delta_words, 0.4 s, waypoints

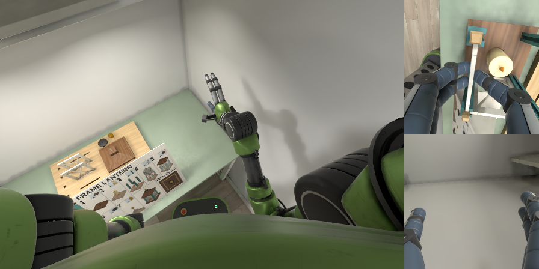R 32 532 445, -38 7 92, -3 -100 7, 126, tips 0 -75 146, 12 74 147, -12 74 147. L -594 810 -101, 4 100 -6, -59 7 80, 1, tips 0 9 145, 12 -8 146, -12 -9 146. Base. Head -8 64. Camera 977, 0 90 44, 100 0 0

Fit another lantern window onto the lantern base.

R right 0t500500500i500500500m500500500 L down 2 tipaway 0 close 1t500501500i500499500m500499500 B500500500 E500499
